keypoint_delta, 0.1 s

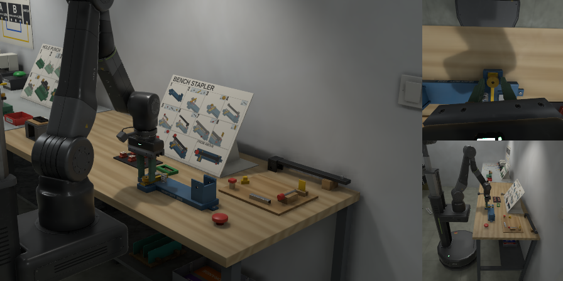R -188 620 1575, 0 100 0, -77 0 64, 35. Base. Camera 668, 1 30 95, 100 -2 0

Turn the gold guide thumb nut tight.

R500501501511499521489499477
